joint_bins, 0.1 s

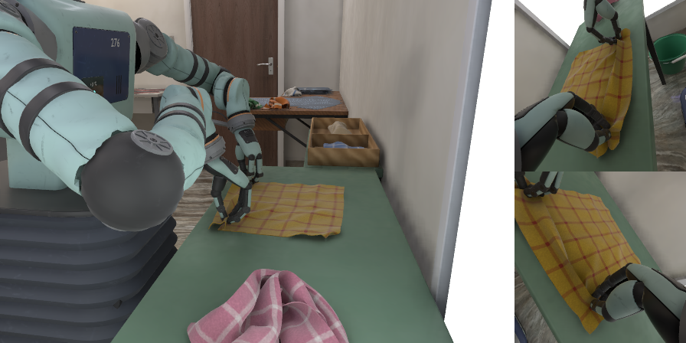R joints 63 37 -73 133 78 -120 128, 331 -38 18, -20 -5 -98, 95 23 -21, 0, tips 12 37 102, 17 47 104, 3 46 104. L joints 36 69 -49 142 69 -78 55, 332 170 19, -10 10 -99, -70 70 14, 0, tips 12 -35 102, 17 -45 104, 4 -45 103. Torso joints 223. Base. Camera 489 -668 297, -15 95 -29, 99 15 -1

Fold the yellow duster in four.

124 128 124 132 113 125 131 0 128 128 128 128 128 128 128 128 128 116 131 133 129 114 146 121 0 128 128 128 128 128 128 128 128 128 128 128 128 128
